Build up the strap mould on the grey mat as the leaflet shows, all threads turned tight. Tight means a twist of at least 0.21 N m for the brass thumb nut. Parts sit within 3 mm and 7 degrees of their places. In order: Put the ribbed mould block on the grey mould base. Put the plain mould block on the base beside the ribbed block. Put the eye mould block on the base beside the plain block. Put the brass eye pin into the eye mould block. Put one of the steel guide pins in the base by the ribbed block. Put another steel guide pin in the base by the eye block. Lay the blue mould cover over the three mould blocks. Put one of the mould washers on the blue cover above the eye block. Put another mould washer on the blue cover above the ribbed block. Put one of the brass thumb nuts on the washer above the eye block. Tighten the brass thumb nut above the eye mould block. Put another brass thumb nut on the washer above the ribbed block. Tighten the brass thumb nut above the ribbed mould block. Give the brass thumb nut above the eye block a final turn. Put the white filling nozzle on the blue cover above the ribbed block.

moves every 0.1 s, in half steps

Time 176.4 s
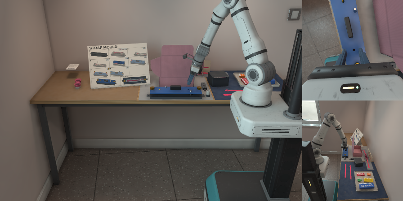C527 R562689678468595505515499599038e605554635

R636504496499484498500
R633504496500484497500
R621508495500484497500
R604514496500486497500
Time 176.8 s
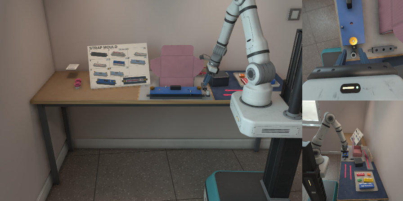C527 R587690676468595502505500600038e618551637

R567526497500490497500
R531534500
R506530501
R501516502
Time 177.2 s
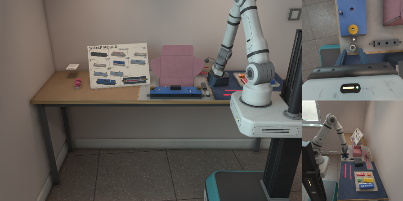C527 R594696676469595501502500600038e621553642

hold
hold
R500502500
hold
hold
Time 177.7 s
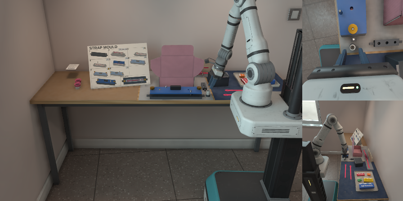C527 R594696676469595501502499600038e621554643

hold
R494520499500502500500
R492540499
R490544500
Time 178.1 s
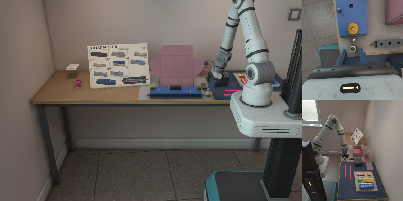C527 R593701676469595501502500600038e620556646

R493532501
R494522499500502500500
R494516499
R496508501
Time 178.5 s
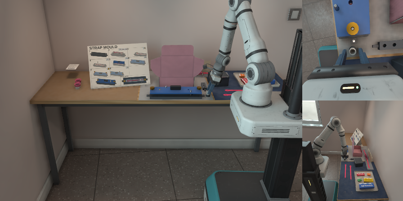C527 R591705676469595501503500600038e617560651

hold
hold
R500500500500500500473
hold
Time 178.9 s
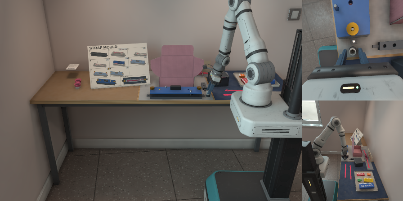C527 R591705676469595501503500600032e617560651

hold
hold
hold
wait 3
R498464501
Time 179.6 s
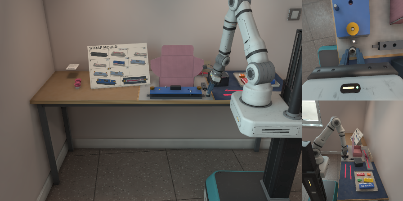C527 R591705676469595501503500600021e617560651

R493428501
R470406501499504496500
R443410502500508490500
R408432507499512486500
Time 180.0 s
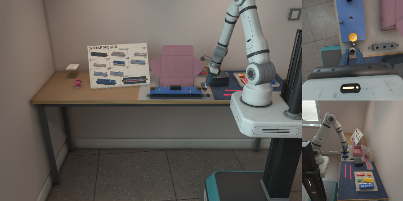C527 R586690677472596502506500600021e618551636

R388458508499514486500
R383490507497514487500
R391512508497512490500
R427530505498508494500
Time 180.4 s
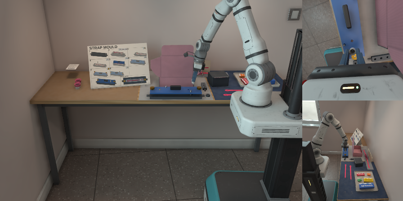C527 R564685678482598503514500599021e606552633

R463540505
R490534500
R497520500
R499508498
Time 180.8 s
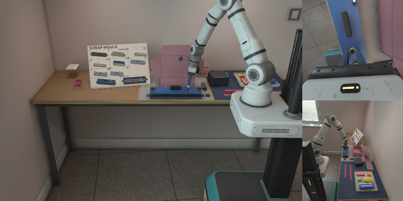C527 R559692679482598503516500599021e600556637

hold
hold
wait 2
R501502502
R503506500503500500500
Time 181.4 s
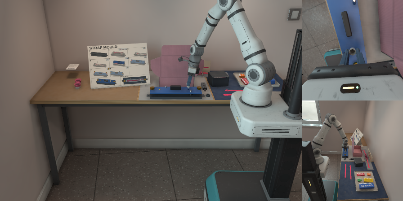C527 R559692679482598503516500599021e600557637

R503508500
R503510500501500502500
R502510499
R502510499
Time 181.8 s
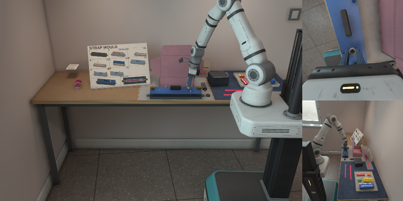C527 R559694679482598504516499599021e599557638

R500508500
R498506501501500502500
R496502501501500507500
R499502498501500514500
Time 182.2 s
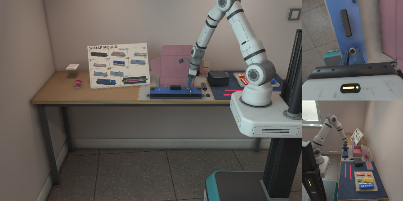C527 R559695679479598504516499599021e599558639

R503502500502500519500
R504504499504500517500
R504506499503500513500
R503510500
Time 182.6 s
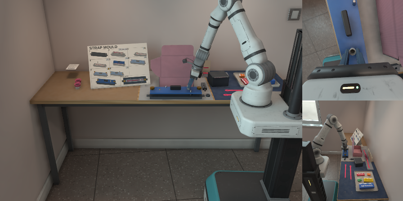C527 R559696679469595506516499599021e601558640

R501510502
R501506502500500500500
hold
R502502499
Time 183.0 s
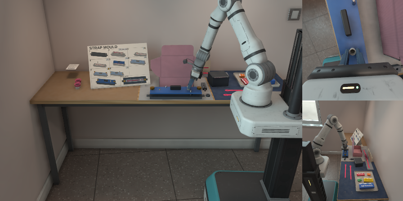C527 R559697679468594506516499599021e601559641

hold
hold
R502502499500500500512
hold
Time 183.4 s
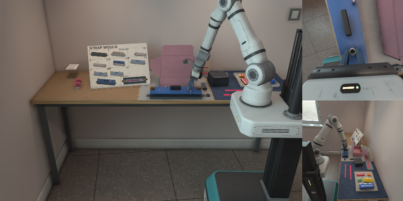C527 R559697679467594506516499599021e601559641

hold
R500502500500500497500
hold
hold
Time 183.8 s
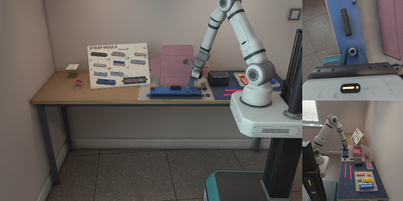C527 R559698679468595506516499599033e601559641

hold
R502466499
R503434495
R516406482
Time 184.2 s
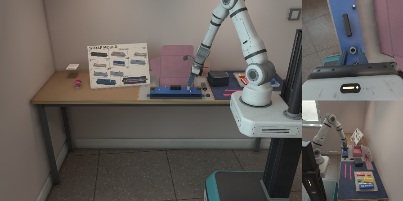C527 R560689678468595507516499599033e604555637

R529404466498500501540
R536408458498500501540
R537422457500500500540
R531442465500500500540
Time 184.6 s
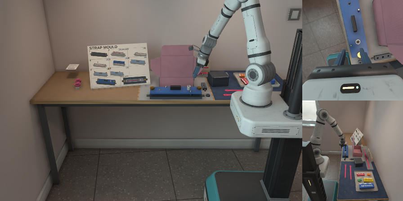C527 R566674671468594507516499599044e616544621

R521460475499500498536
R511476486
R505488493
R503496497
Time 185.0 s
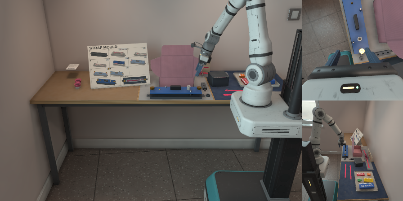C527 R569668667468595506516499599080e621541614

hold
hold
hold
hold
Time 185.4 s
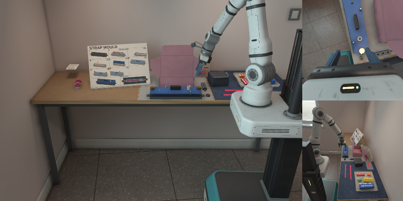C527 R569668667468595506516499599080e621541613

hold
hold
hold
hold
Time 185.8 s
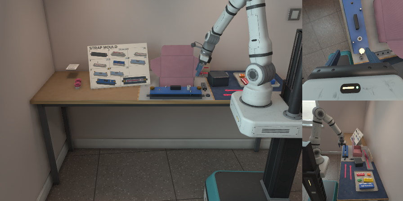C527 R569668667468595506516499599080e621541613

done
